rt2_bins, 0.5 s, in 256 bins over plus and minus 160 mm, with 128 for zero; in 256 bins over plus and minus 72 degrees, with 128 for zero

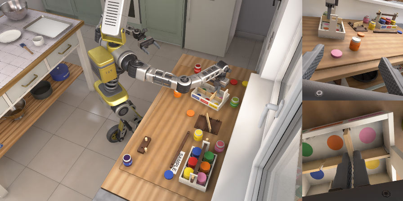R 500 -490 85, 0 -1 -100, 26 -97 1, 5. L 335 8 203, 3 -98 -17, -100 -4 0, 90. Base. Camera -510 -1259 1328, 36 57 -74, 82 -57 -4

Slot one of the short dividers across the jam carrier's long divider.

0 128 128 124 128 128 128 255 128 128 128 128 128 128 46 128 128 128
